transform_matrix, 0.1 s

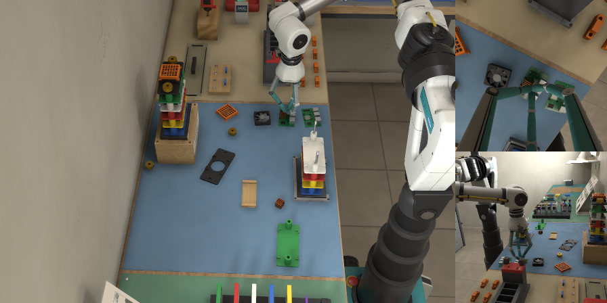R 331 -386 33, 0 0 -100, -100 8 0, 0, tips 0 -3 199, 4 3 199, -4 4 199. Base. Camera 436 868 1283, 5 -65 -76, -100 -4 -2
matrix: -0.079 -0.997 0.001 0.331 -0.997 0.079 0.000 -0.386 -0.001 -0.001 -1.000 0.033; gripper: 0.000; thumb: 0.000 -0.003 0.199; index: 0.004 0.003 0.199; middle: -0.004 0.004 0.199
base: 0.000 0.000 0.000

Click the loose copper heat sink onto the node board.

matrix: -0.088 -0.996 0.000 0.326 -0.996 0.088 0.002 -0.386 -0.002 0.000 -1.000 0.040; gripper: 0.022; thumb: 0.000 0.014 0.193; index: -0.015 -0.009 0.189; middle: 0.016 -0.010 0.189
